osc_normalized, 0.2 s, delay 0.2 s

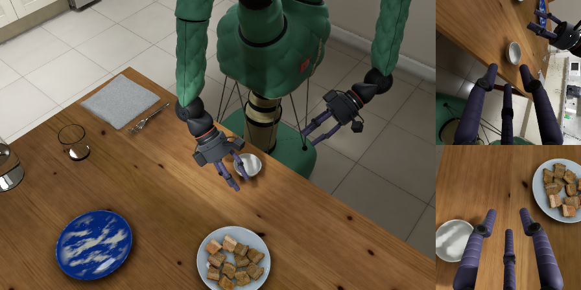R 314 -604 86, 70 -1 -71, 45 -77 46, 43. L 385 -360 122, -33 -79 -52, -7 -53 84, 40. Camera 672 -1105 1000, -41 48 -78, 76 65 0

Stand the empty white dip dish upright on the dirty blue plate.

[-0.139, 0.249, -0.003, 0.187, -0.023, -0.184, 0.16, 0.000, 0.000, 0.000, 0.000, 0.000, 0.000, 0.21]
